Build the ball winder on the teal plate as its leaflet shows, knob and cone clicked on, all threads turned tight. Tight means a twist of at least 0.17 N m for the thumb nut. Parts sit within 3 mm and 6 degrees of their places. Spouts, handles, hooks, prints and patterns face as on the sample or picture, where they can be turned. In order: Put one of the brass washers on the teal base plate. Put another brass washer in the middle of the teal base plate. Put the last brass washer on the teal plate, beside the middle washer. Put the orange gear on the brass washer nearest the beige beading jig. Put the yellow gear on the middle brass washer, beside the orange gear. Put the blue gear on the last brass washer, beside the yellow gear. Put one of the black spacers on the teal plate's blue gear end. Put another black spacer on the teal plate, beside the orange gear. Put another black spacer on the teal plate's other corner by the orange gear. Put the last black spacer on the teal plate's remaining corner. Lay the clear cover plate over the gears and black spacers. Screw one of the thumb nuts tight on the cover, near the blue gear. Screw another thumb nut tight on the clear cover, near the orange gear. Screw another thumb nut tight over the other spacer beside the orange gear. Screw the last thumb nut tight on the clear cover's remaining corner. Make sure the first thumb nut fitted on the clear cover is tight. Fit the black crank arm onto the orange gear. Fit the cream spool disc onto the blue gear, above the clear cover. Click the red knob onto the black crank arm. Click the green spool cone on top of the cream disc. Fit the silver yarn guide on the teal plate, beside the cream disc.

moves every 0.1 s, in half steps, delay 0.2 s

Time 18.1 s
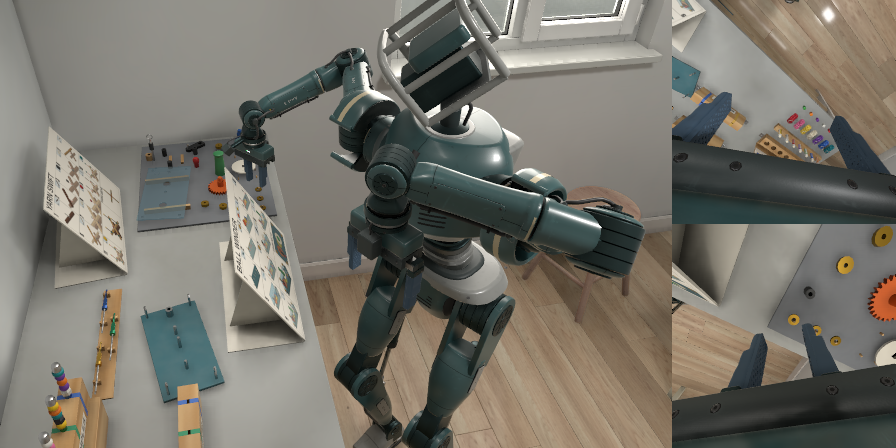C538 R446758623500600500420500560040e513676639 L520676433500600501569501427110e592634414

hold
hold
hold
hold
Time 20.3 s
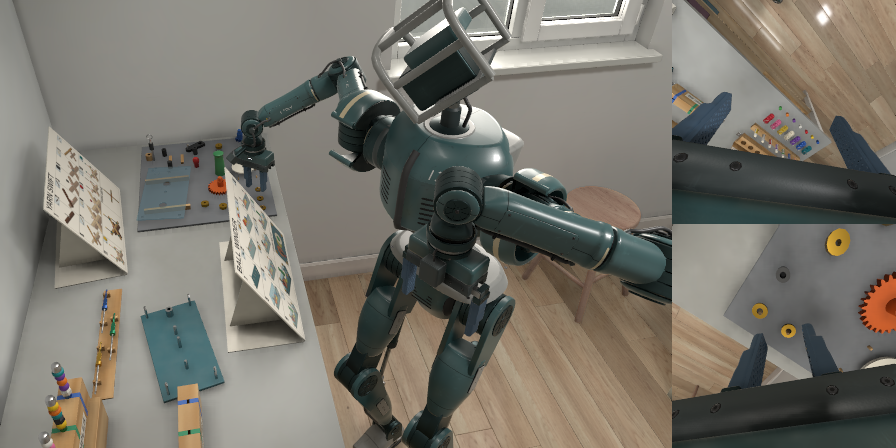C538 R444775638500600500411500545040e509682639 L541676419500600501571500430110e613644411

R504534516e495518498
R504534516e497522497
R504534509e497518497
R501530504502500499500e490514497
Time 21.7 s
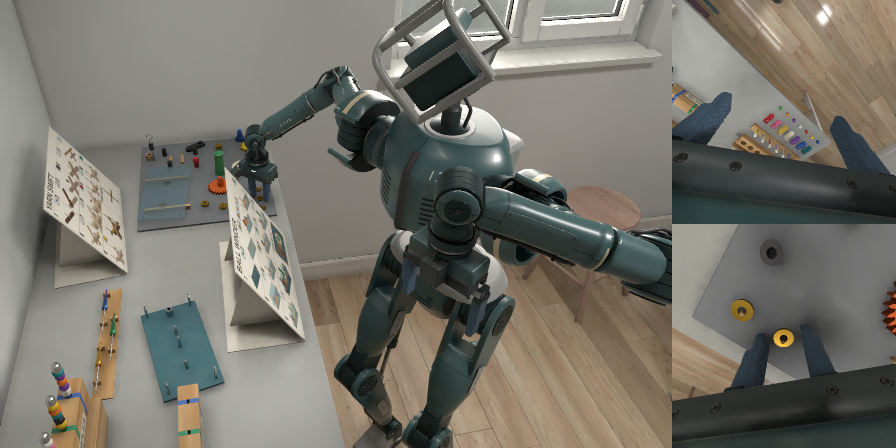C538 R446788643501600501411501545032e505689638 L541676419500600501571500430110e612644411

hold
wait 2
R499492503
R497474499
R486446486
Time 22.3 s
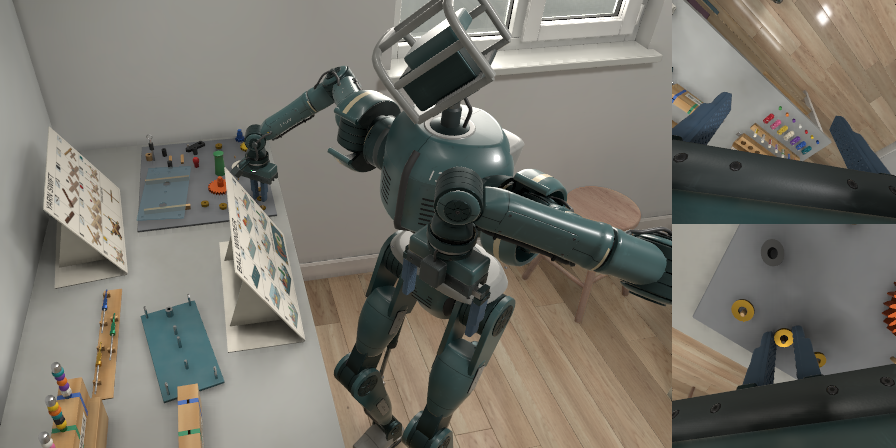C538 R446788643501600501411501545020e505689638 L541676419500600501571500430110e612644411

R470426471e499472503
R449432451e476480499
R430452435e448492492
R419472424e426498486
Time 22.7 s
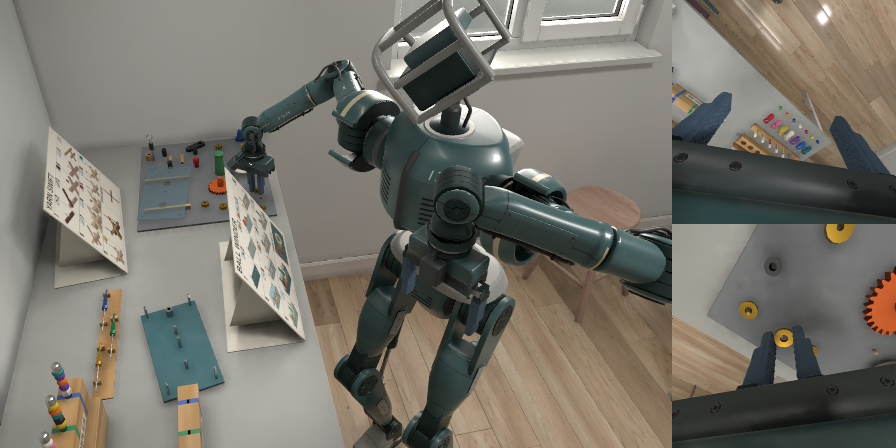C538 R443778640501600501411500546020e506684639 L541676420500600500571500430110e612643411

R416484421e419500480
R418492420e415502473
R418496420e412500465
R419498418e409496458
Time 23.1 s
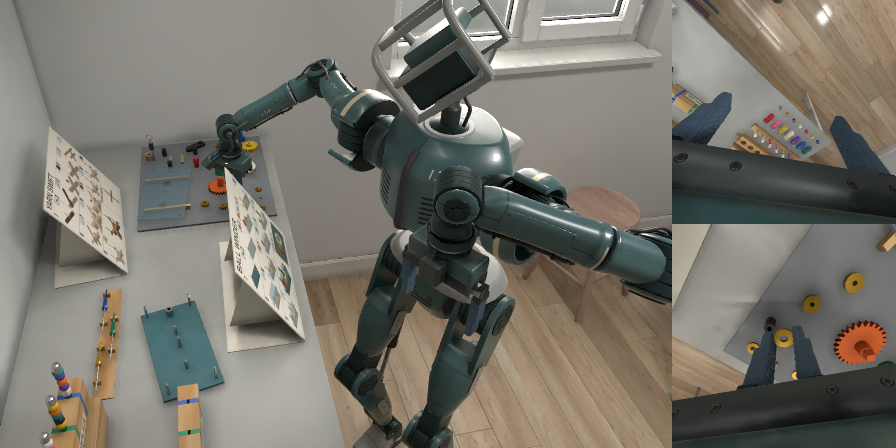C538 R427771625501600501411501545020e492683636 L541676420500600501571500430110e613643411

R425500415
R432498408501500502500
R443498402
R457498394
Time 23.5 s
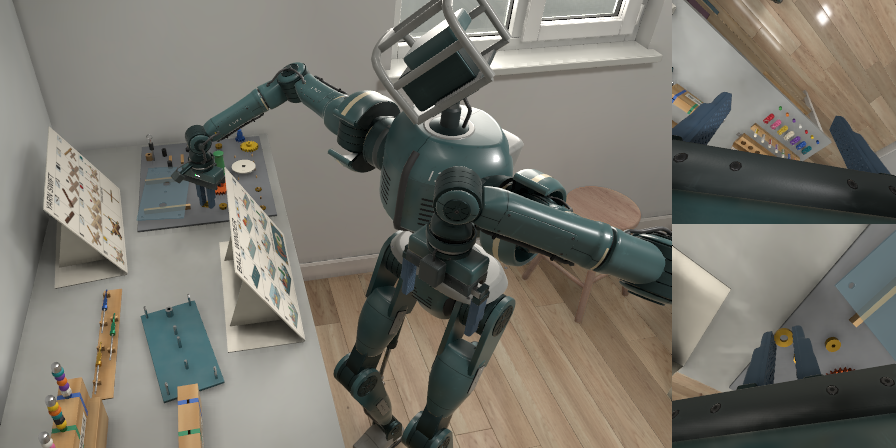C538 R410771608501600501411501546020e473683627 L541676420500600501571500430110e612644411

R469498392
R483498389
R497498387
R509498385
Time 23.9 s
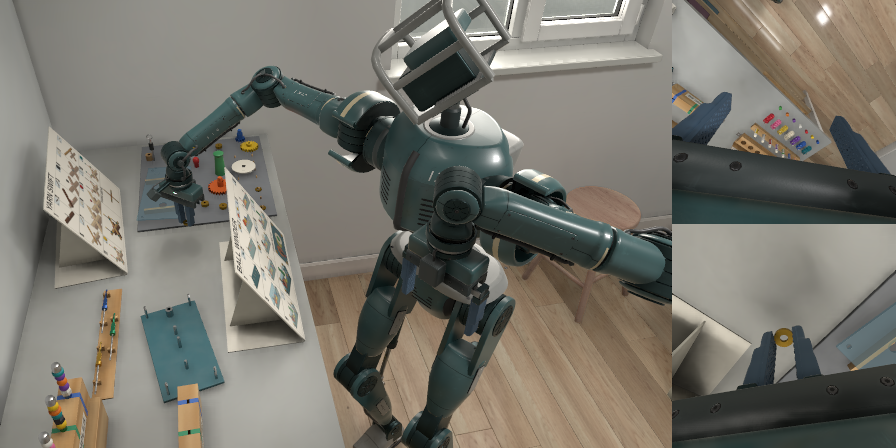C538 R400770587500600502411499546020e458680615 L541676420500600500571500430110e612644411

R518498386e461490449
R523498388e464488445
R524496390
R526498389
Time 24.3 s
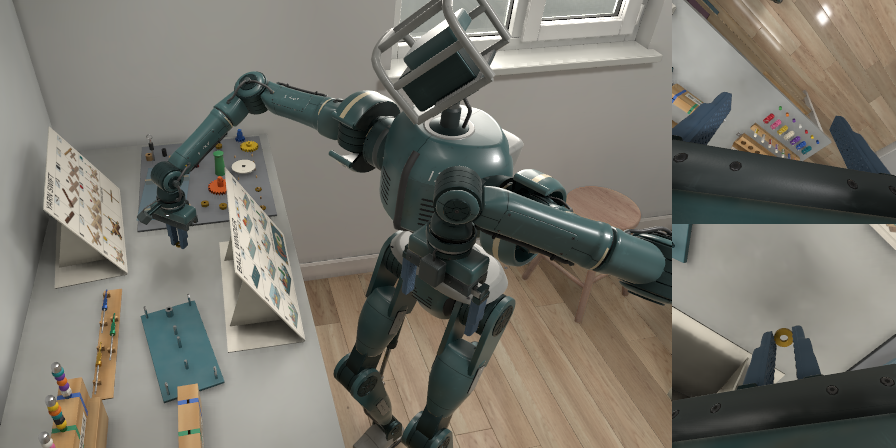C538 R401770563500600502411499546020e450679605 L541676420500600500571500430110e612644411

R525498387
R525498387
R526498389
R526498389e474496416
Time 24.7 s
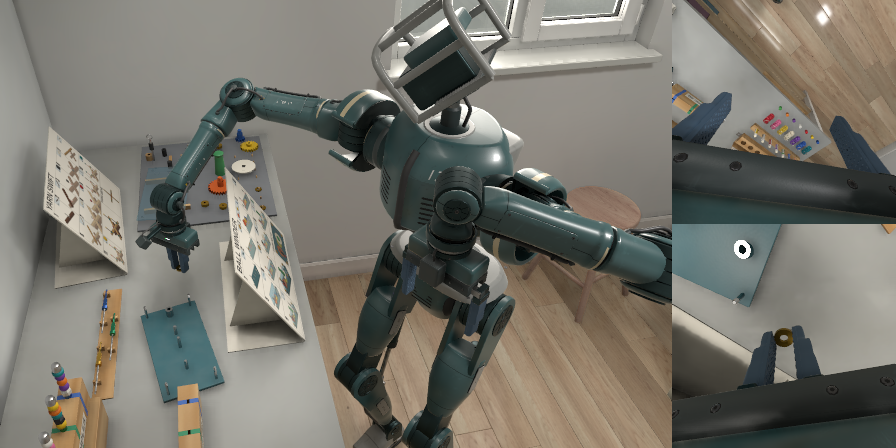C538 R405770539500600502411499546020e443678591 L541676420500600500571500430110e613643411

R525498387e481494411
R525498387
R527500387
R526502389
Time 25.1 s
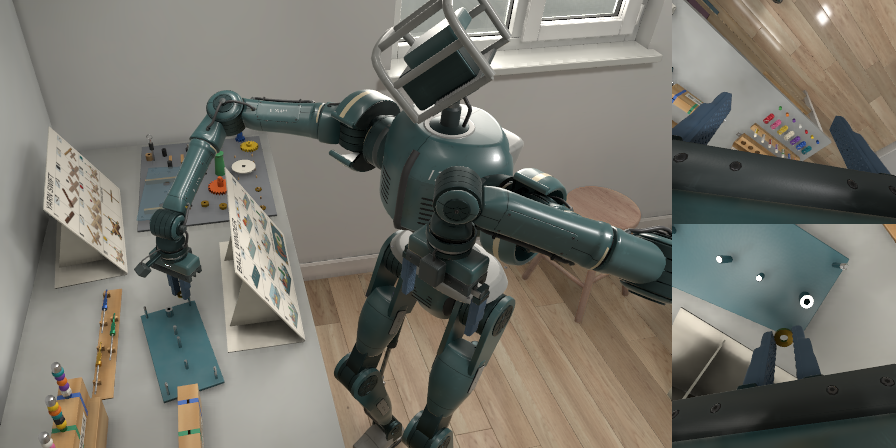C538 R410770516500600502411499546020e438677574 L541676420500600500571500430110e612643411

R527508391
R524516396
R522524408
R513532435
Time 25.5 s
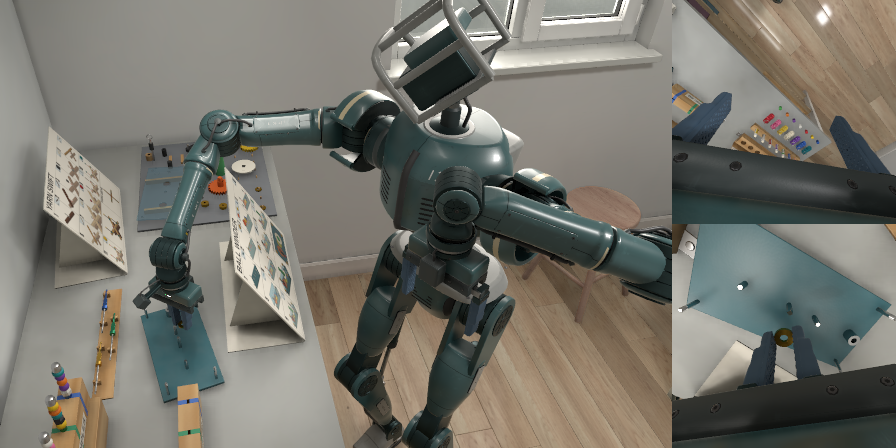C538 R415770492500600502411499546020e437680554 L541676420500600500571500430110e612643411

R508534465
R502524489
hold
R500500500
